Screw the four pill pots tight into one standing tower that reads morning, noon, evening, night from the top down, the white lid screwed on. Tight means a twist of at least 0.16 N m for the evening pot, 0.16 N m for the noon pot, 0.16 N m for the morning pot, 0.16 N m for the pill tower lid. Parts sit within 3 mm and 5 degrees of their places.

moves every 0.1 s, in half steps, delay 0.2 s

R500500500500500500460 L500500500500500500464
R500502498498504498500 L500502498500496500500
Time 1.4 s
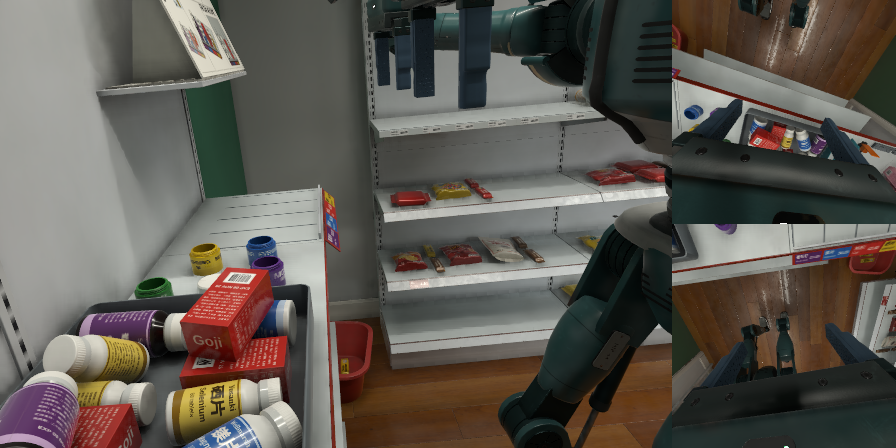C520 R522516443501600500487500599110e538493508 L525514361500600500515500401110e561474298

R503504492497512495500e505486505 L501502496500490500500
R507510483492528487500e511476510 L501506492500480500500
R508516471487544480500e513466508 L502510488500468500500
R512524457484558471500e507482505 L500514484500458500500
R514528447483568463500e498502498 L501514482500450500500
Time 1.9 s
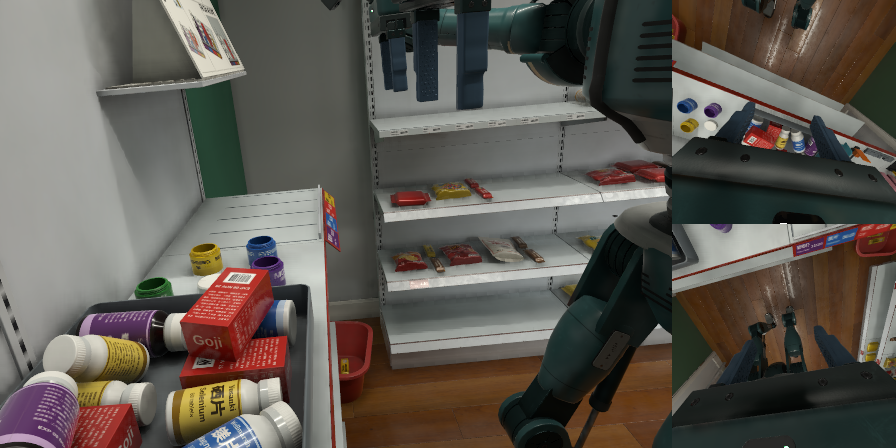C520 R523519438511599492511506599070e540489509 L525515359500600500533500406074e562474296

R517532438486572457500 L503516480500446500500
R518534432488574456500 L503516480500444500500
R519534428489572454500 L503516480500444500500
R519534426491570452500 L503516480500446500500
R517534424494568448500 L503514480500448500500
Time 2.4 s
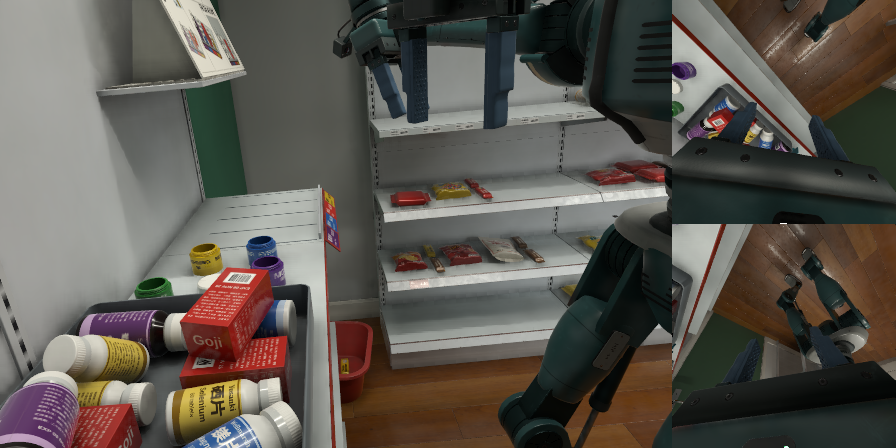C520 R528527421535587466572499570070e537493507 L526520354500600500574500433074e565475292

R518532422494568447500 L503514480500448500500
R518530422496566445500 L503516480500448500500e516500486
R518528422497564441500 L503516482500448500500e516498488
R514526421497562441500 L503514482500450500500e516500486
R511526423497562439500 L501514482500450500500e514502488
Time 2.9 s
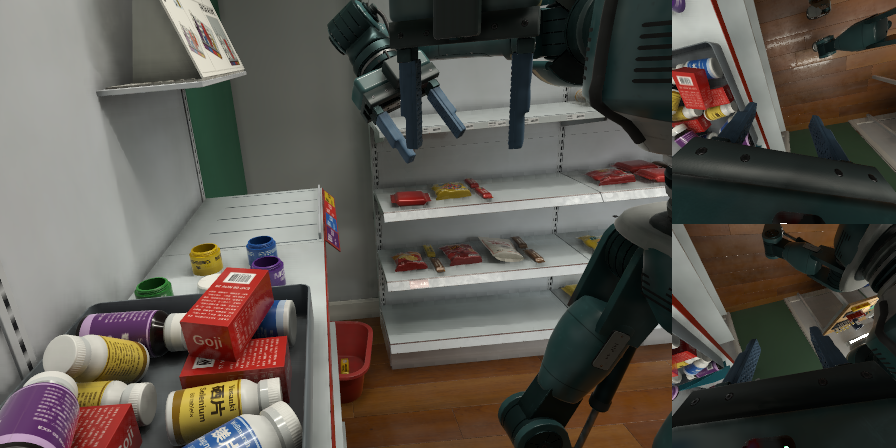C520 R533536400545565439588456519070e535503504 L527524348500600500597500475074e569476289

R509522425497560437500 L501514482500450500500
R507520428496558435500 L503514482500452500500
R502520432496556435500 L503514482500452500500
R500518433496554435500 L503514482500452500500
R497518437494552434500 L503514482500452500500
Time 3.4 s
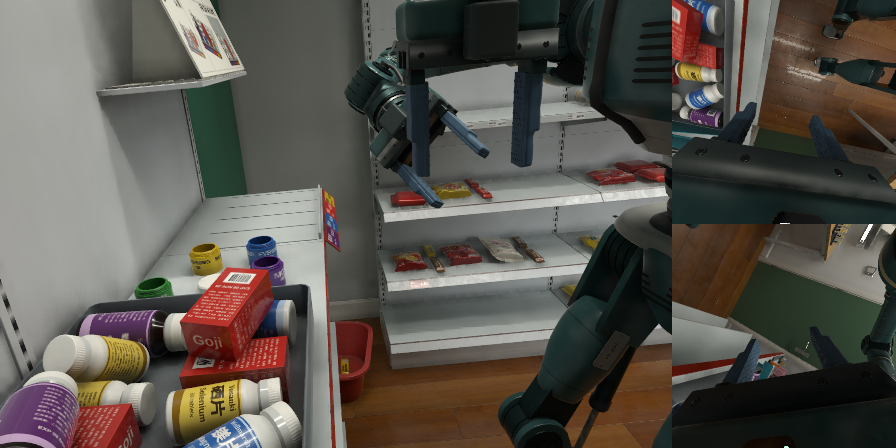C520 R535542380536538415547414481070e533513500 L527528344500600500598500521074e573477286

R494518443492552432500 L503514482500452500500
R490516448492552430500 L503514482500452500500
R487516452490552430500 L503514482500452500500e516500490
R484518457488550431500 L503514482500454500500e513500492
R481518463486550431500 L503514482500454500500e513502492
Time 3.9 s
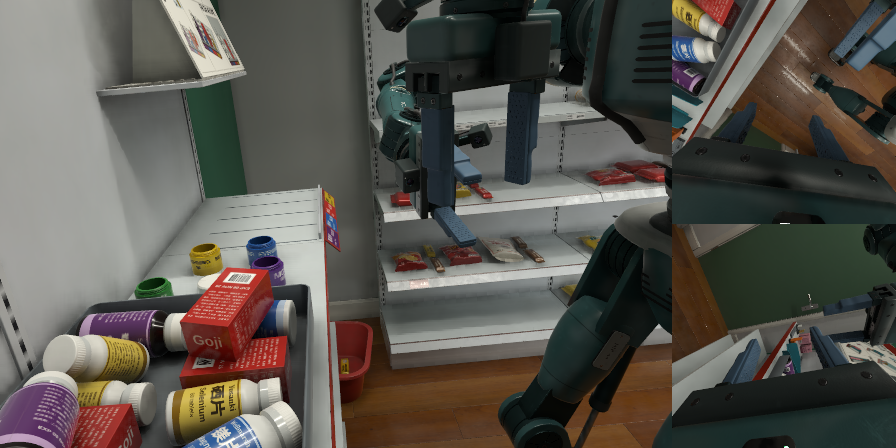C520 R532546367512519402484403480070e533522494 L528531339500600500582500557074e576478283

R479516466486550433500 L502514484500454500500e511504492
R480520471484550433500 L502514484500452500500e511504492
R481520477481550435500e543594466 L503514482500452500500
R481520481479550434500e554600462 L503514482500454500500
R482518485476550434500e564598453 L503514482500454500500
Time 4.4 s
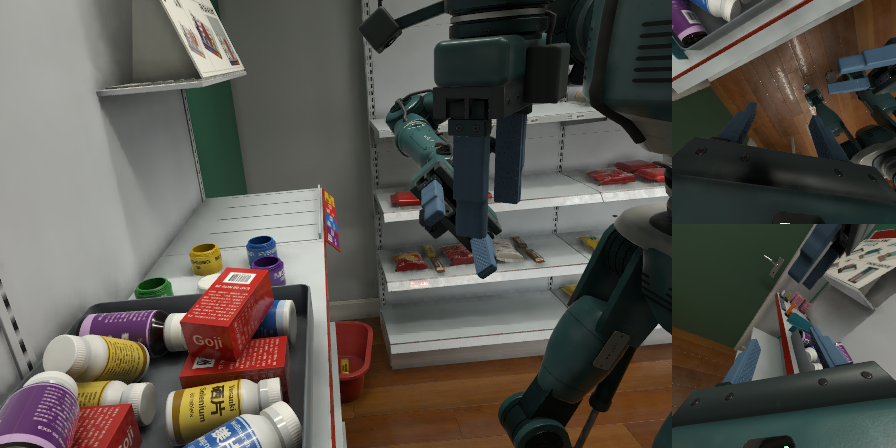C520 R527551358471509405424438518070e539541486 L529535334500600500546500589074e580479281

R486518488475550436500e571592446 L503514482500454500500
R491516491474548442500e574582440 L502512484500456500500
R497514493477544448500 L502510486500460500500
R499510496482536461500 L502508488500470500500
R500506498488524474500 L501506492500482500500
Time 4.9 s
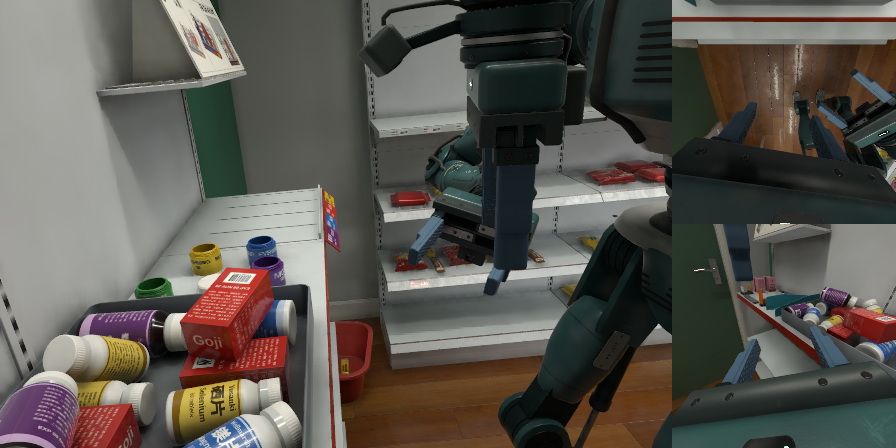C520 R524556356441514420419487557070e556564472 L529538331500600500511500599074e583481279

R500502500494512487500 L498504498500490500500
L498502500
hold
R500500498500500500500
hold
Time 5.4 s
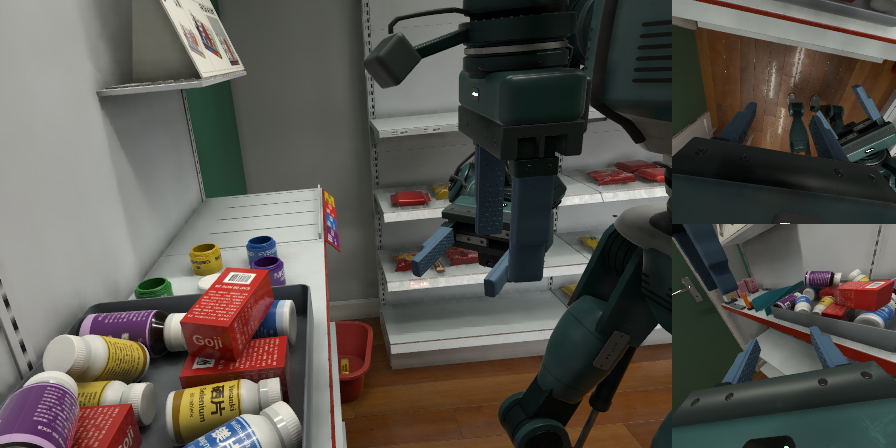C520 R524556355434517427426500567070e562568467 L529539330500600500502500600074e583481278

B501501497
B502503489
B504506477
B507509465
B509512454
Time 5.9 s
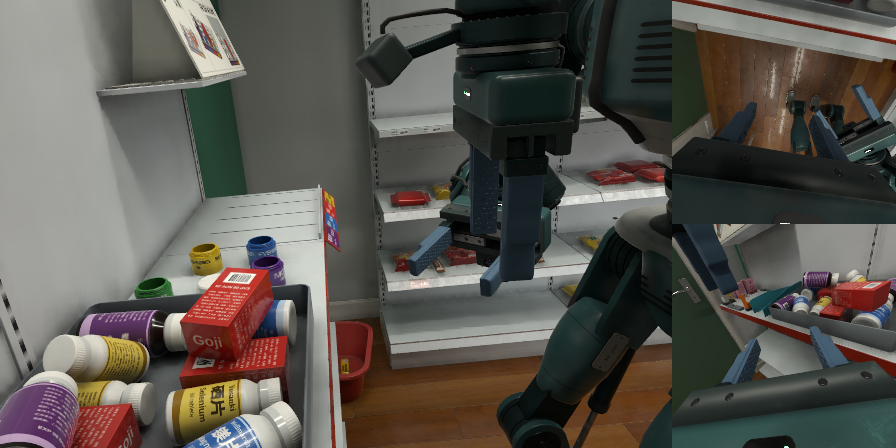C520 R522556357432517429428500569070e563568467 L526539331500600500505500600074e579481278

B511514444
L500500500 B513516437
B514517430
B515518424
B516519421
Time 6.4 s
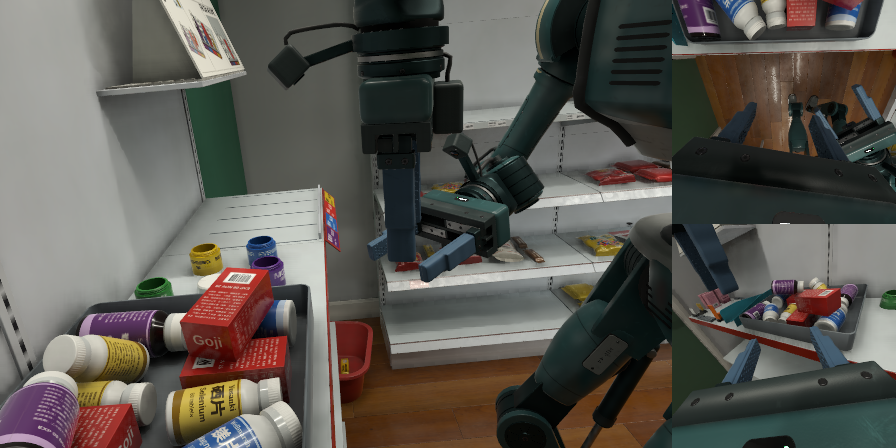C520 R509556370419517445444500583070e572568470 L508539344500600500526500597074e548481282

B517520421
B516520421
B516519422
B515518426
B514517431
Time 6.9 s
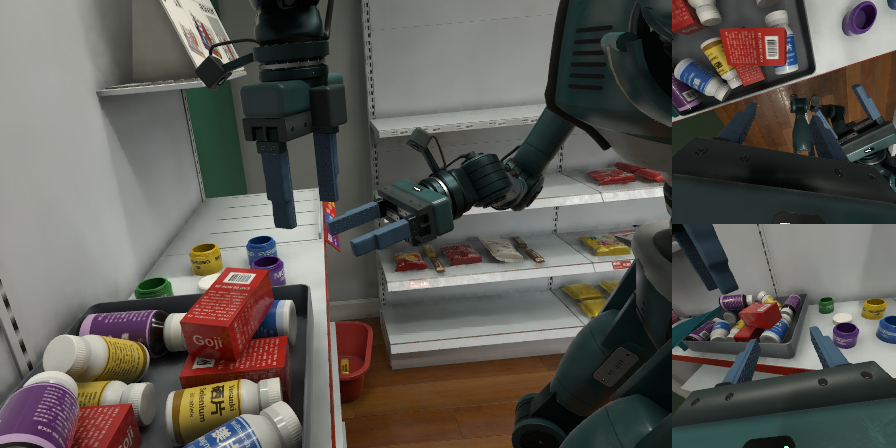C520 R495557393406518470470500595070e585568470 L487539368500600500553500585074e507481297

B512515438
B511513447
B508511457
B506508468
B504505479
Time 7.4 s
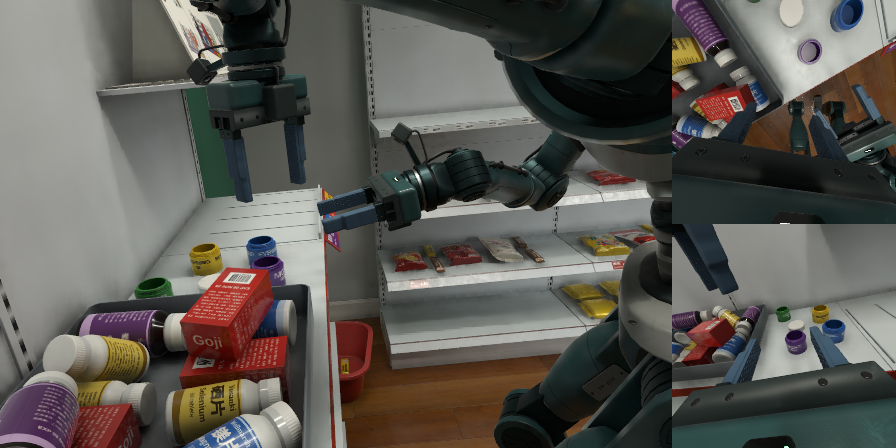C520 R490557412402518491491500600070e594568467 L476539390500600500570500572074e481481315

hold
hold
hold
hold
hold
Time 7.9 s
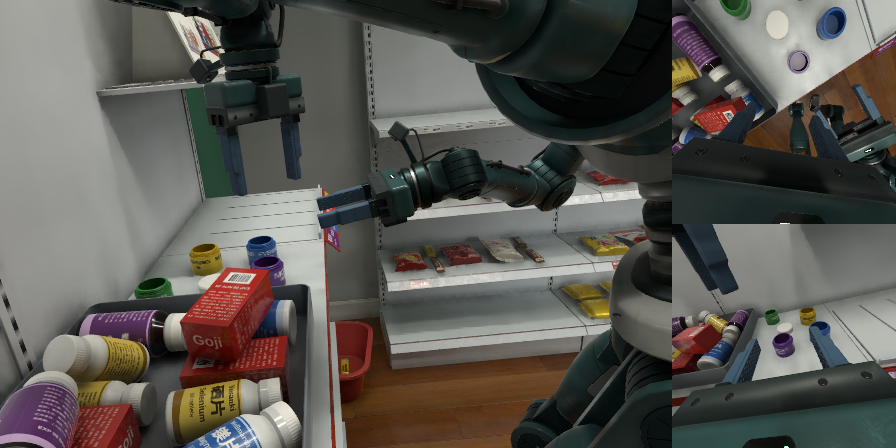C520 R490556415402517495495500600070e596568467 L475539393500600500572500569074e477481319

R490506497 L504510511
R481514491 L511524524
R466524487 L515544547
R454534483500502500500 L518556567
R452540483 L508560584
R462542484 L491556590
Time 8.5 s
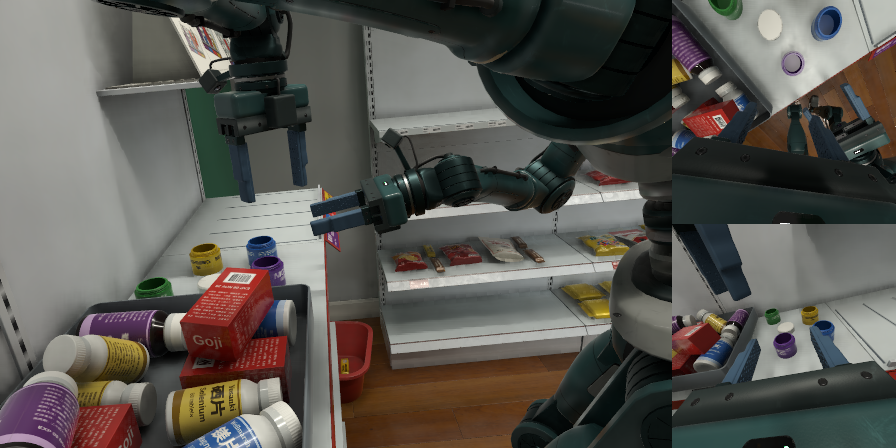C520 R484560413402517495495500600070e592569462 L478546400500600500572500569074e474482329

R479534491 L471554587
R492524497 L458554579
L459556559e499526563
L466556539e501524547
L479544521
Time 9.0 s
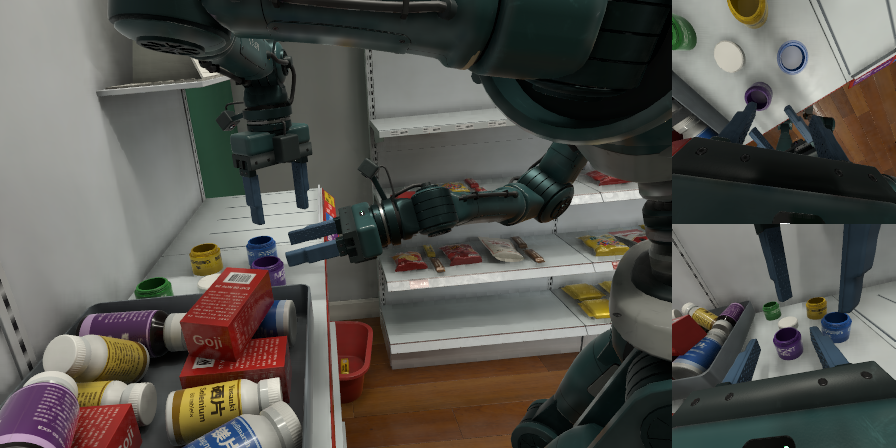C520 R478569410402518496496500600070e591570457 L471562423500600499572500569074e471489352

L489528508
L496514501
hold
L500500500
hold
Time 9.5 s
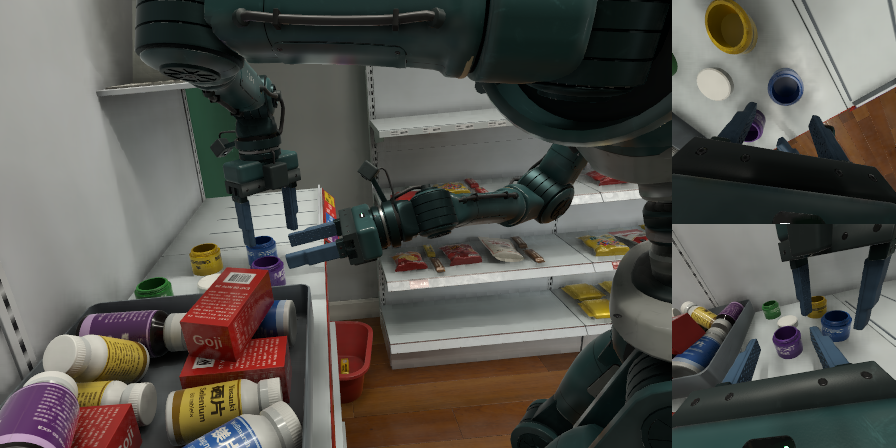C520 R478569410402518496496500600070e590570457 L468569426500600500572500569074e471492355

hold
R496506499e496496501 L496502501
R488514500e492496497 L491504503500500500503
R478522499e490498488 L485512508
R472530498e487500482 L482518510500500500491
R468530499e483498479 L484522512
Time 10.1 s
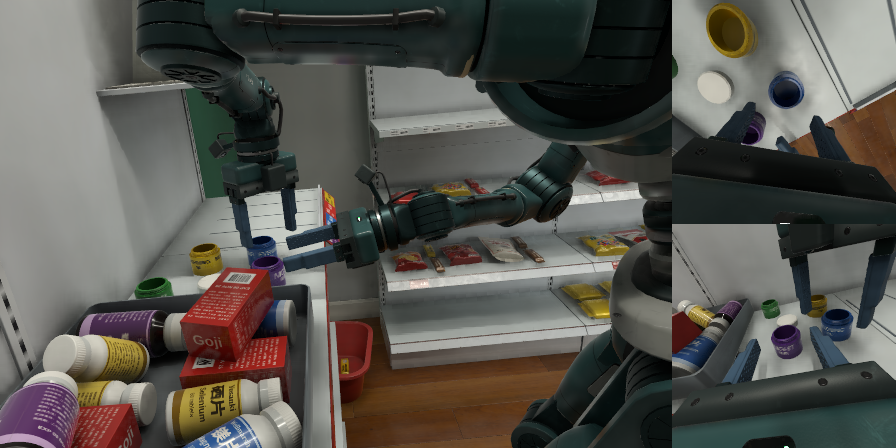C520 R475572410402517496496500600070e589569456 L466570427500600500572500569077e471493356

R465526501e481496479 L488524512502500500493
R466518499e479494481 L490524513
R470514498e478494485 L490522513
R478508499e483496489 L491516509
R486504500500502500460e489496494 L495512505500500500478
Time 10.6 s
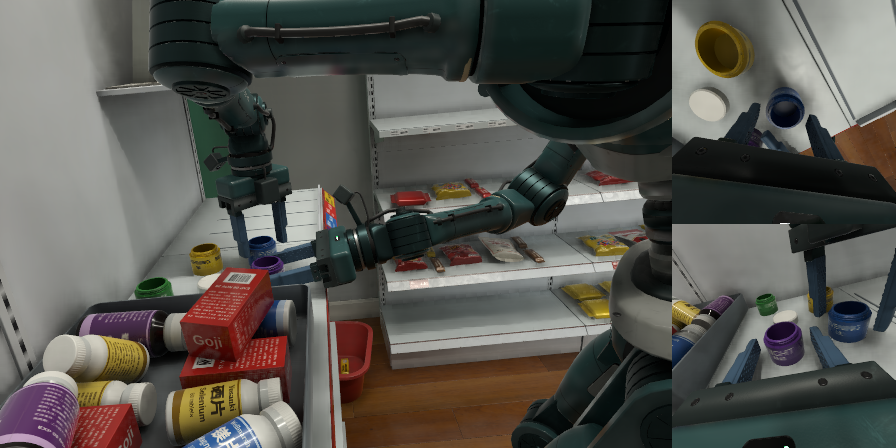C520 R467578410402518496496500600070e584568451 L462576430500600500572500569065e472496360

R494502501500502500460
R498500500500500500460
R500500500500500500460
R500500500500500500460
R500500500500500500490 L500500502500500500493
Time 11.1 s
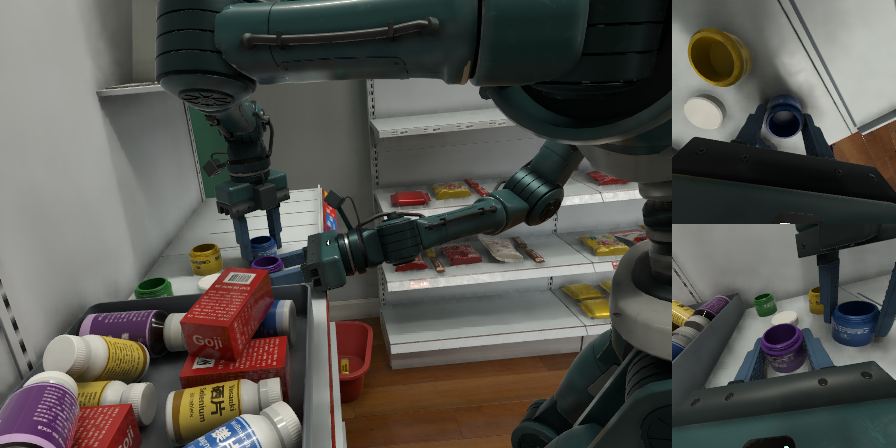C520 R465579410402517497497500600048e582568450 L462578431500600500572500569049e472498361

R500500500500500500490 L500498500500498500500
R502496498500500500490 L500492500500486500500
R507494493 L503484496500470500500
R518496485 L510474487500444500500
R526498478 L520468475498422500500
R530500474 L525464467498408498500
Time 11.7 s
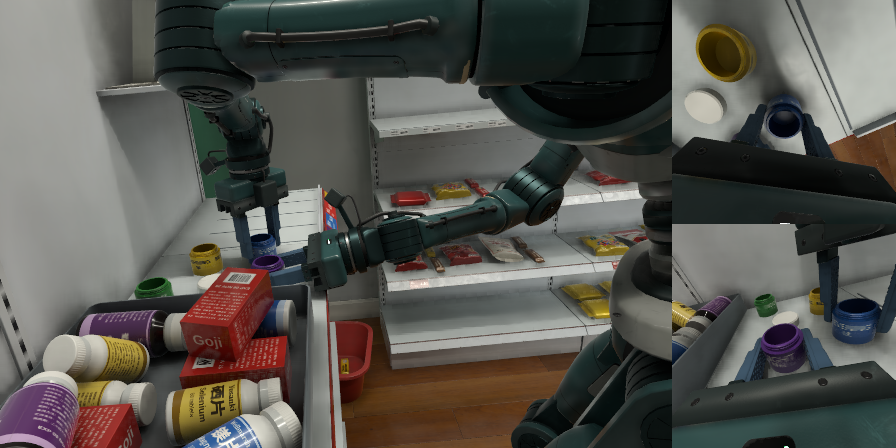C520 R466578409402518496496500600048e583568450 L462576430500600501561500579049e472495359

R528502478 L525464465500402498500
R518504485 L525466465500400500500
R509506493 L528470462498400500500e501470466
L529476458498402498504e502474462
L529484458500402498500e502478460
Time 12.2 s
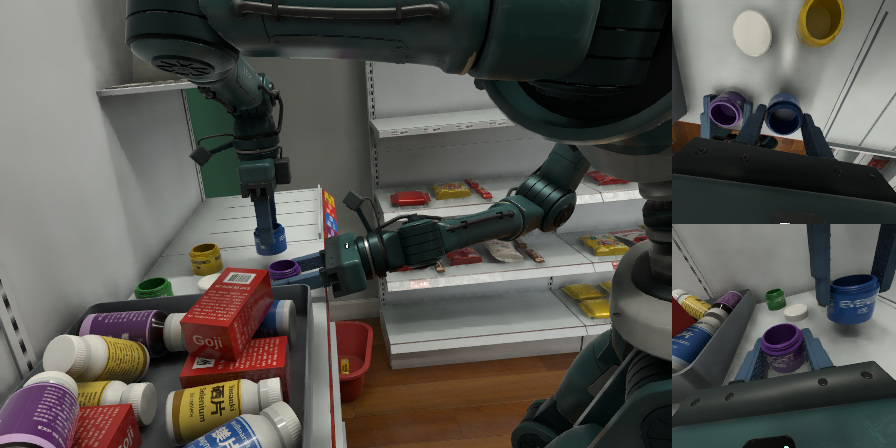C520 R472578403402518497496500600048e588571447 L469566422499600501479499598049e471488350

L529494456500402498500
L529500458498410498500
L521504469498432500500
L513504482500456500500
L505504491500478500500
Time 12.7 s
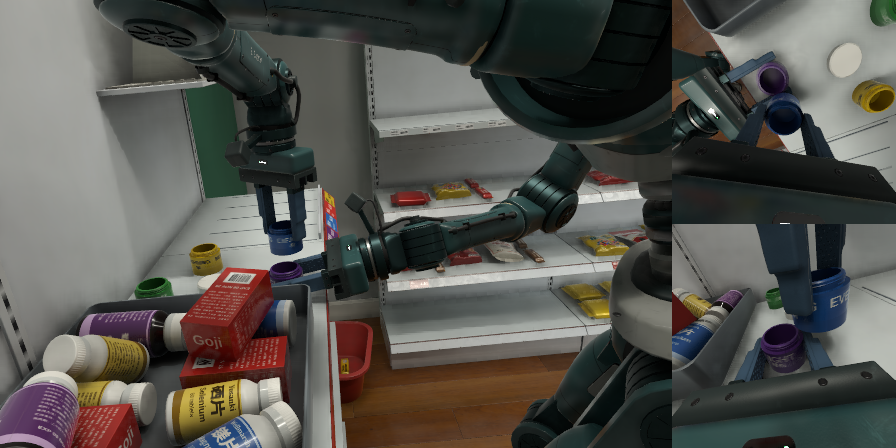C520 R472578403402517496496500600048e588571447 L477564411500600500413500549049e472485340

hold
L500500500
hold
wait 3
L497500491
L493502481
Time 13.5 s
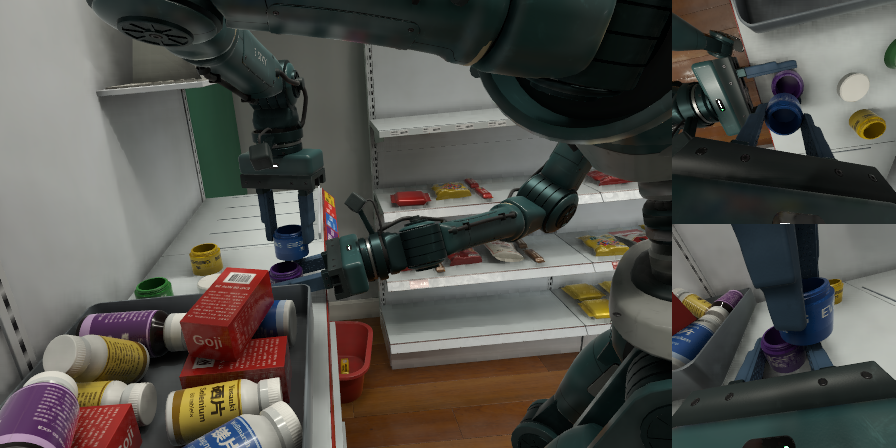C520 R472578403402518496496500600048e588571447 L478564409500600500407500536049e472485339

L490504474
L490504474500500498500
L491504478
L494506485
L497508493
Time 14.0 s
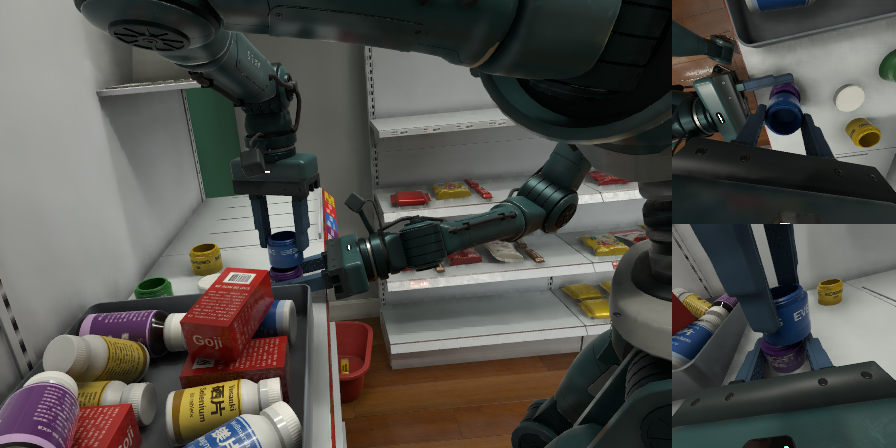C520 R472578403402518496496500600048e588571447 L476565403500600500407500536049e472486333

L498508498
L500508500
L500508500
hold
hold
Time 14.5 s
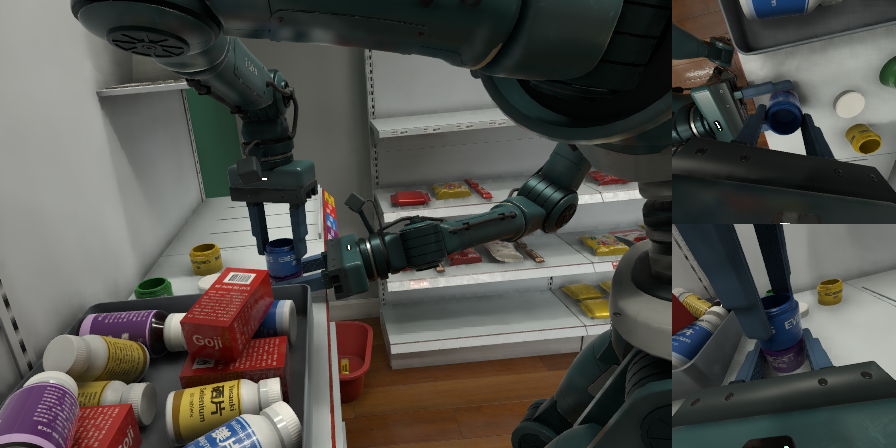C520 R472578404402518497497500600048e588571447 L475567402500600500407500536049e472487332

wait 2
L500502500500516500500
L500502500500546500500
L500502500500572500500
L500504500500588500500
L500502500500594500500
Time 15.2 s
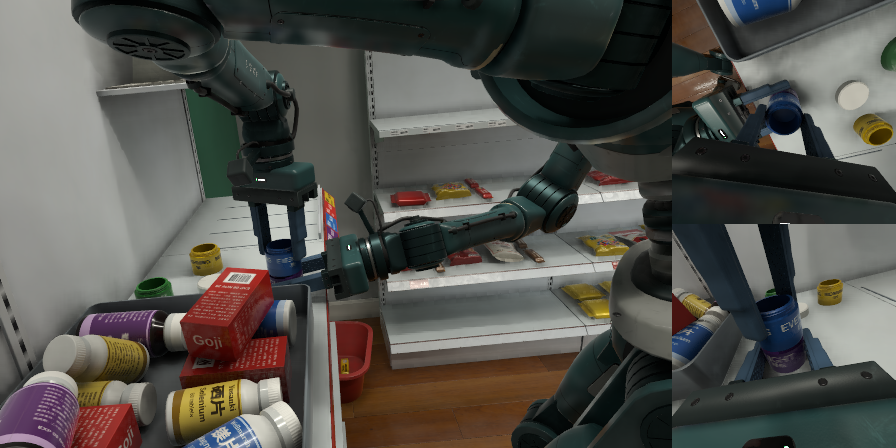C520 R472578404402517497497500600048e588571447 L475567402500600500421500561049e472488332

L500502500500596500500
L500502502500596502500
L500502500500596502500
L500502500500596500500
L500502500500596500500
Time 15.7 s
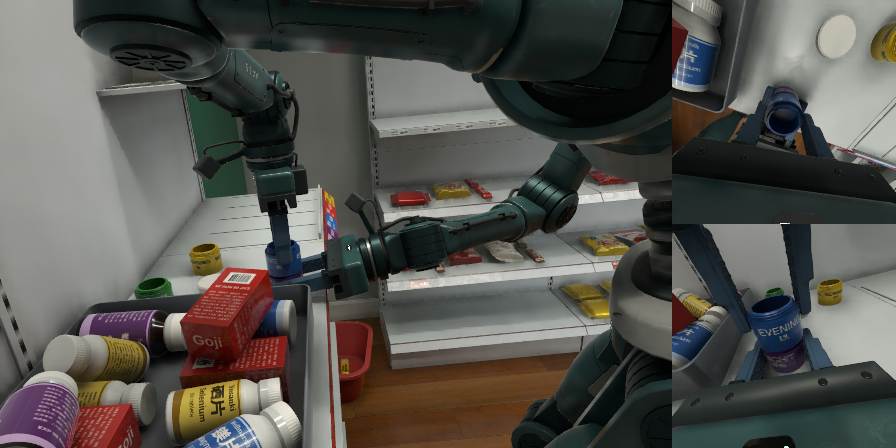C520 R472578404402517497497500600048e588571447 L475567402500600499505501600049e472489332

L500502500500594500500
L500502500500596500500
L500502500500596500500
L500500500502596500500
L500502500502596500500
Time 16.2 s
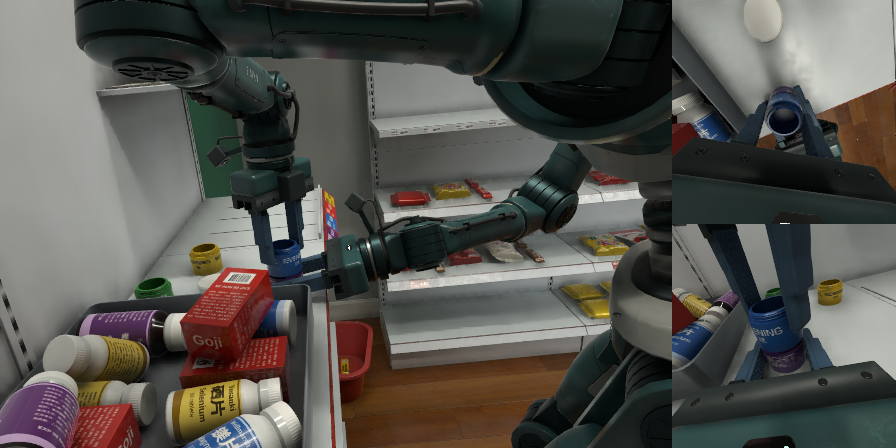C520 R472578404402517497497500600048e588571447 L475567402500600499579500561049e472491331

L500502502500596500500
L500502502500594500500
L500502502500594500500
L500502500502594500500
L500502500502596500500
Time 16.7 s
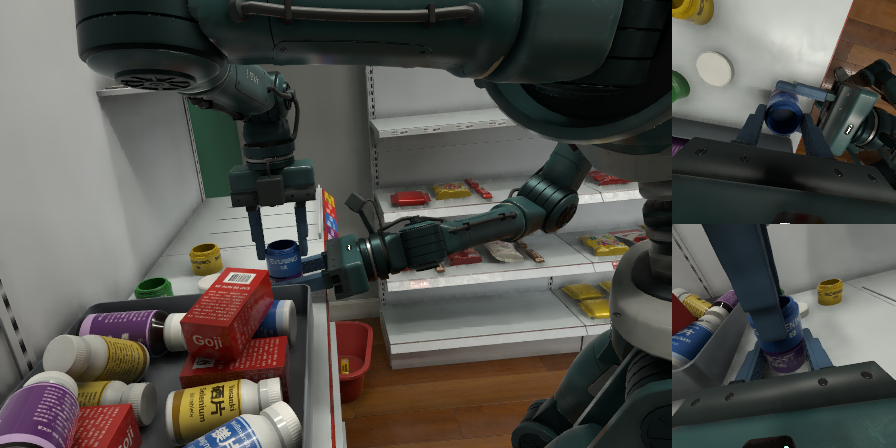C520 R472578404402517497497500600048e588571447 L476567402500600499599500487049e472492331

L500502502500596500500
L500502502500596502500
L500504502502596500500
L498502500502596500500
L498502500502594500500
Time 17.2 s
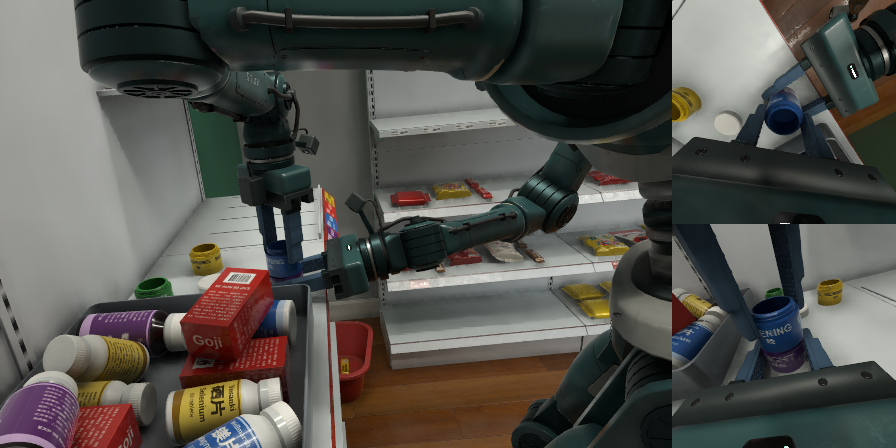C520 R472578404402517497497500600048e588571447 L476568402500600500553500415049e472494331

L500502502502594502500
L500502502502596502500
L500502502502596500500
L500502502502594500500
L500502502502594500500
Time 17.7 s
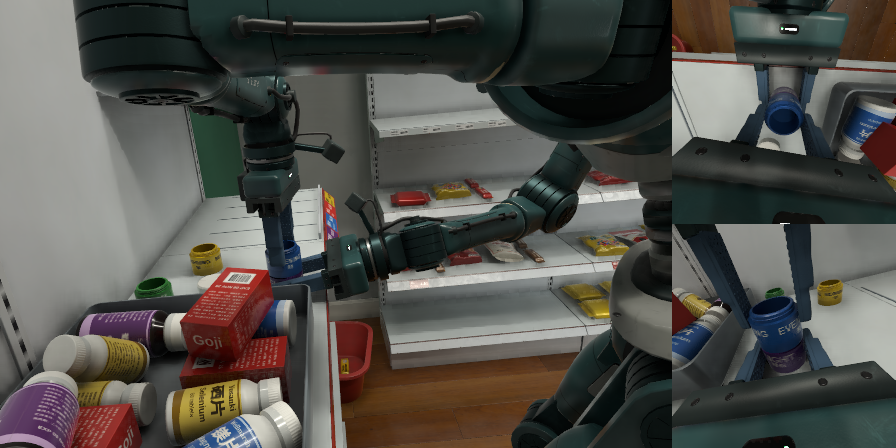C520 R472578404402518497497500600048e588571447 L475568402500600500461500408049e472495330

L500502502502596500500
L500502502502596500500
L500504502502596500500
L500504502502580500500
L500504502500544500500
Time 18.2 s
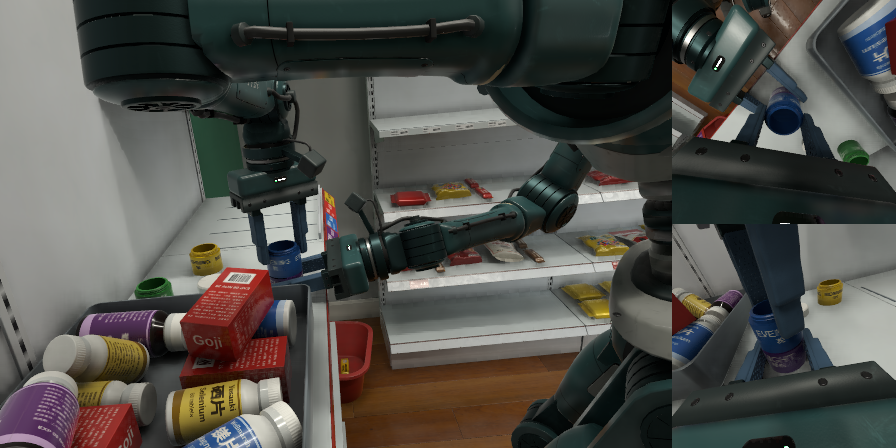C520 R472578404402518497497500600048e588571447 L475568402500600500405500470049e472496330

L500504502500514500500
hold
hold
L500504502502498498514
hold
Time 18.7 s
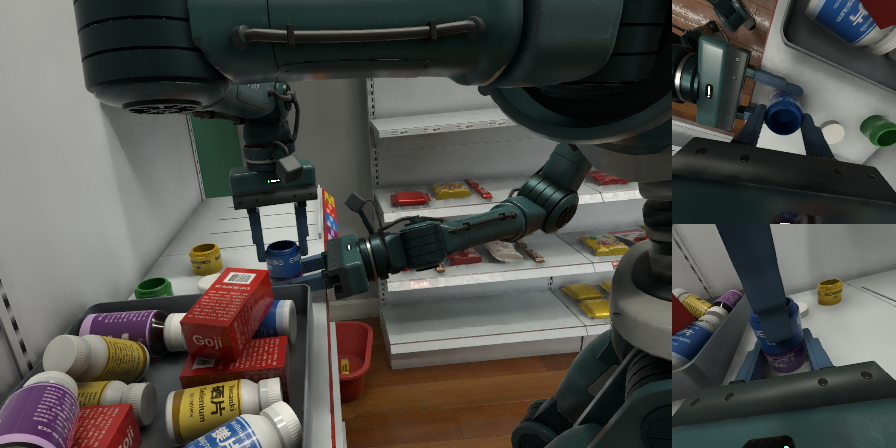C520 R472578404402517497497500600048e588571447 L475568402500600500402500482049e472496330

L500502502
L500500500500500500500
L500500500500494500500
L500504500500480500500
L500506500500458500500
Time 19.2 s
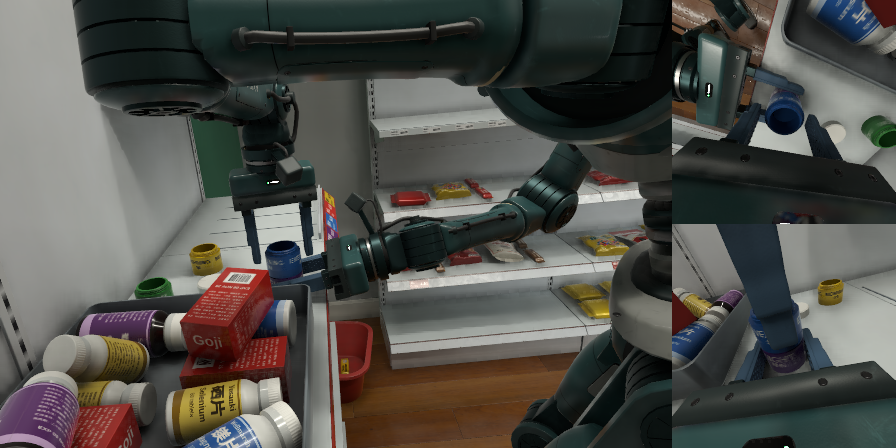C520 R472578403402517496496500600048e588571447 L476568402501600500402501480063e472496330

L500504500500432500500
L500500500500414500500
L500500500500406500500
L500500500500406500500
L500500500500404498500
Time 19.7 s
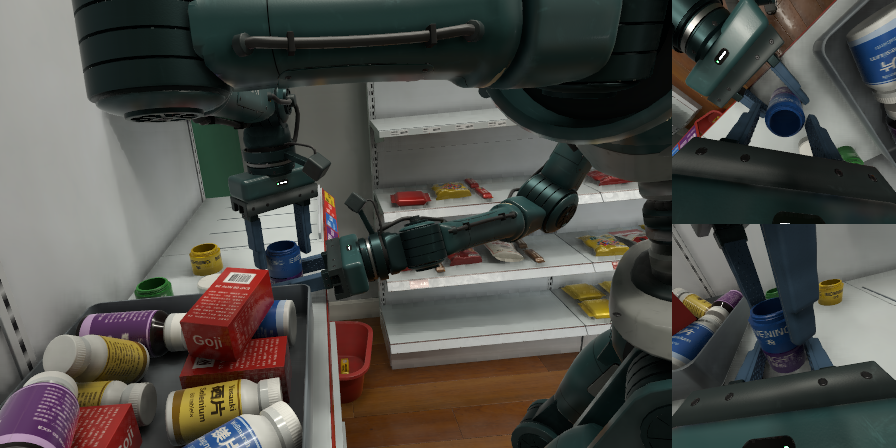C520 R472578403402517496496500600048e588571447 L476569402500600500439500421063e472498330

L500500500500404498500
L498500500500406500500
L500500500500406500500
L500500500500406498500
L500502500500404498500
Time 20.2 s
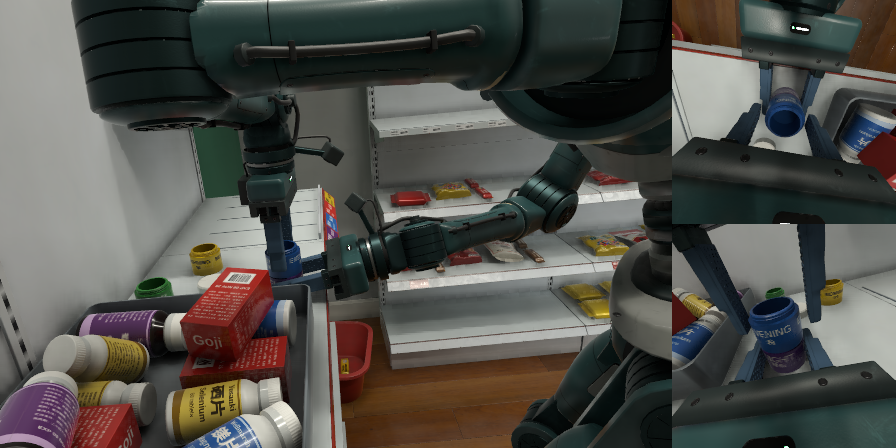C520 R472578403402517496496500600048e588571447 L475569402500600500513500401063e472499329

L500500500500404500500
L500500500500406500500
L500500500500406500500
L500502500500406500500
L500500500500404498500
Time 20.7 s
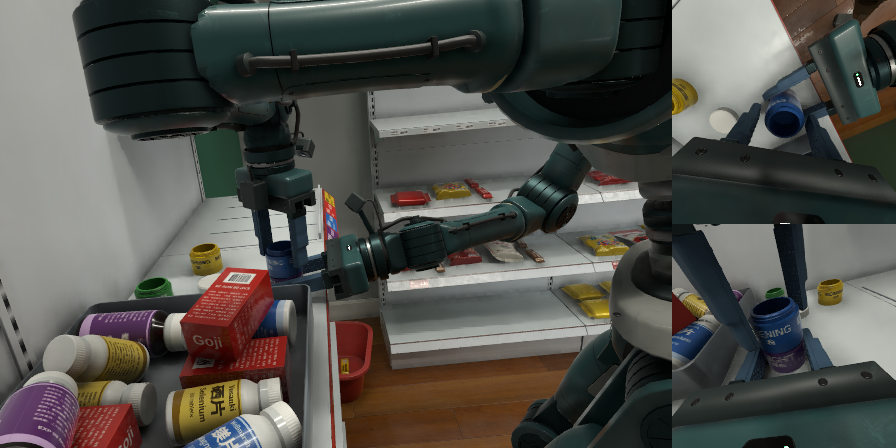C520 R472578403402517496496500600048e588571447 L475569402500600500584500446063e472501329

L500500500500404498500
L500500500500404500500
L500500500498404500500
L500500500500406500500
L500500500500406500500
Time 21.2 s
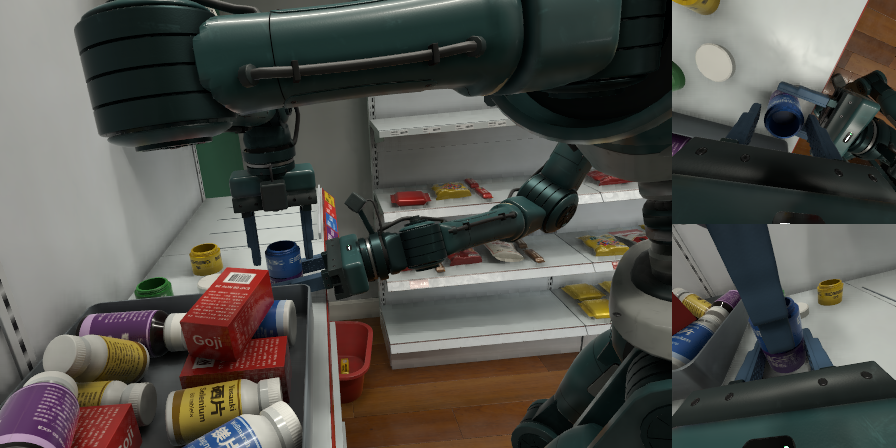C520 R472578403402517497496500600048e588571447 L475569402500600500595500530063e472502329

L500500500500406498500
L500500500500406498500
L500500500500404500500
L500500500500404500500
L500500500500404500500
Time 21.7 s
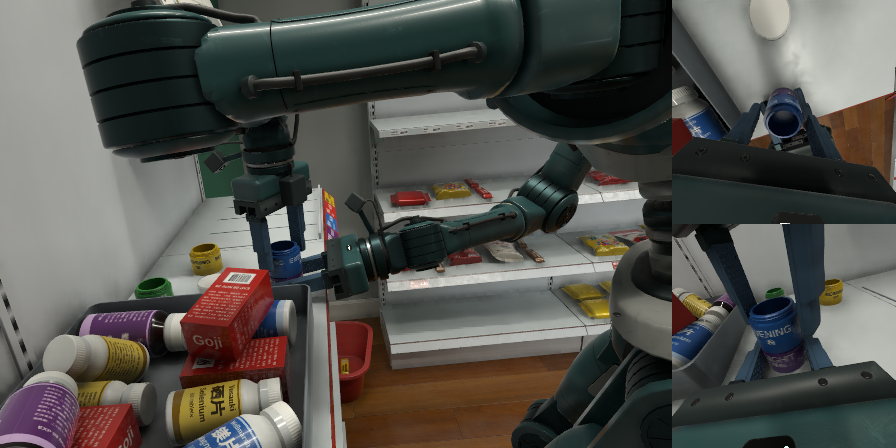C520 R472578403402517497496500600048e588571447 L475569402500600500538500592063e472504329

L500500500500418500479
L500500500500454498500
hold
hold
hold
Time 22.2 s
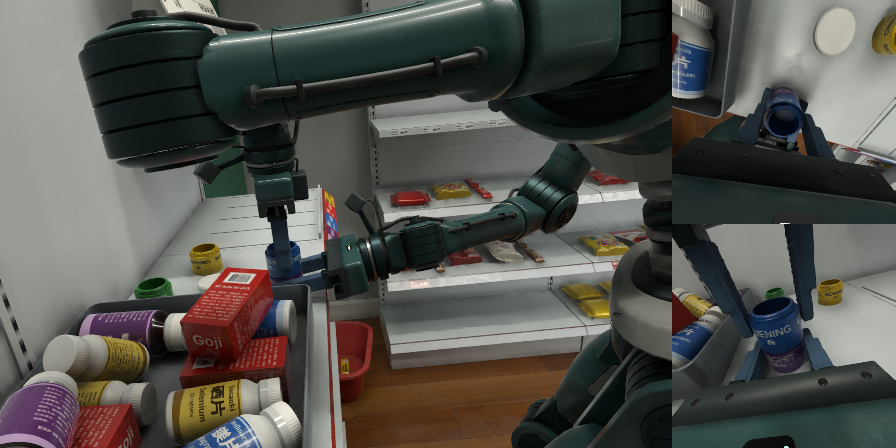C520 R472578404402518497496500600048e588571447 L475569402500600500484500599049e472505328

L500502502
L500502502500500500492
hold
L500502500500512500500
L500502500500540500500
L500502500500568500500
L500502500500586502500
L500500500500592502500
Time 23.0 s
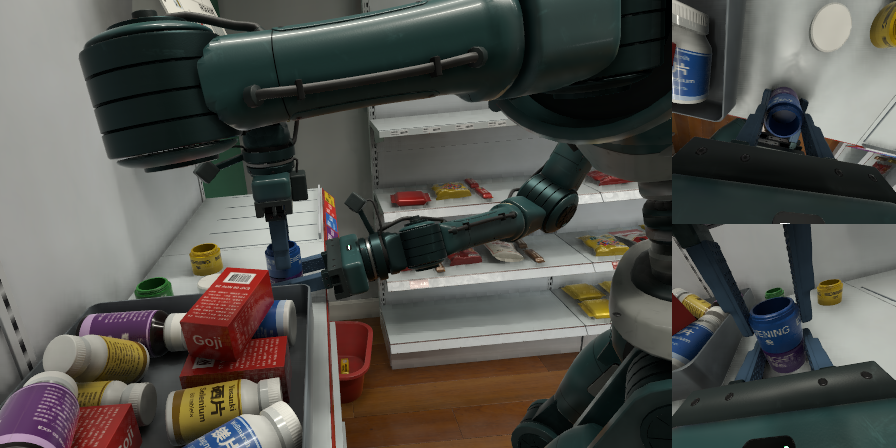C520 R472578404402517497497500600048e588571447 L475569402500600500503500600048e472505329

L500500502500594502500
L500502502502594500500
L500502502502596500500
L500500502502596502500
L500500502502594502500
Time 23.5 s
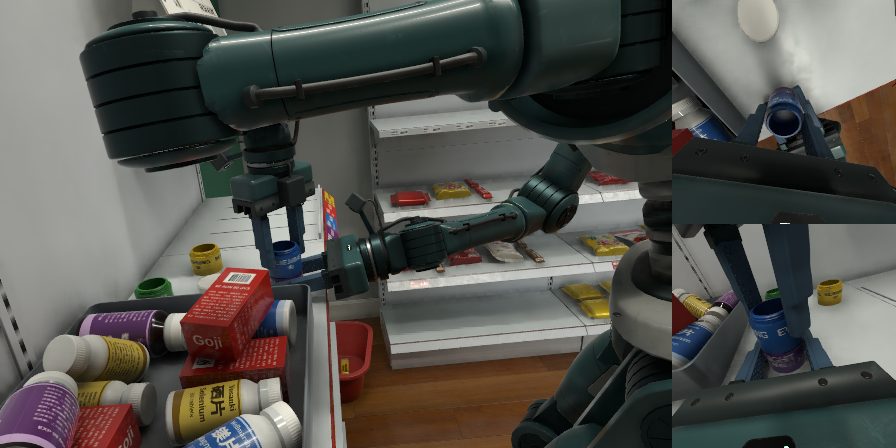C520 R472578404402517497497500600048e588571447 L476569402500600499577500564048e472505329

L500500502502594500500
L500500502502596500500
L500500502502596500500
L500502502502596500500
L500502502502594500500
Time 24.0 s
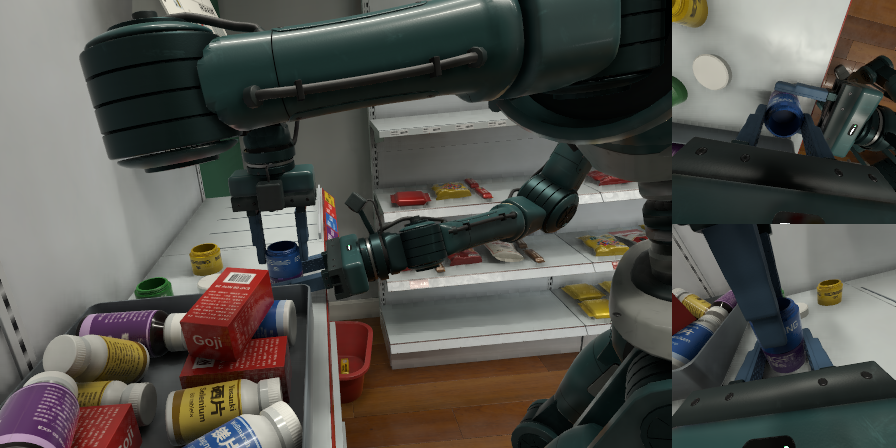C520 R472578404402517497497500600048e588571447 L475569402500600499598500482048e472505329

L500502502502596500500
L500500502502596500500
L500502502502596500500
L500502502502594500500
L500502502504592501500
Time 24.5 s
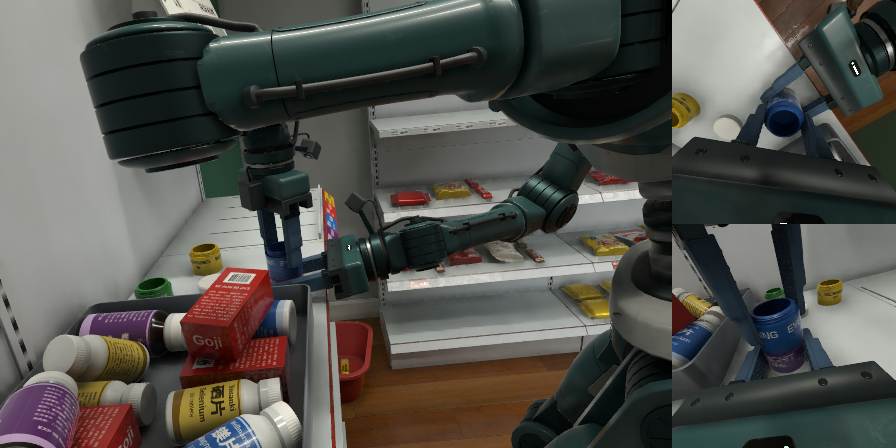C520 R472578404402517497497500600048e588571447 L475569402500600499550499413048e472505329

L500502502504586501500
L500502502502576500500
L500502502502564500500
L500502502502550500500
L500502502502540500500
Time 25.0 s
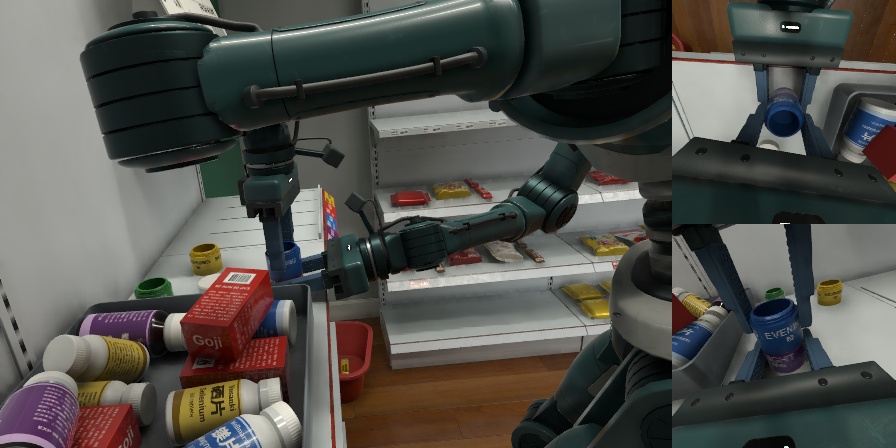C520 R472578404402518497497500600048e588571447 L475569402500600499471499404048e472505329

L500502500502528500500
hold
hold
hold
L500500500500500500516
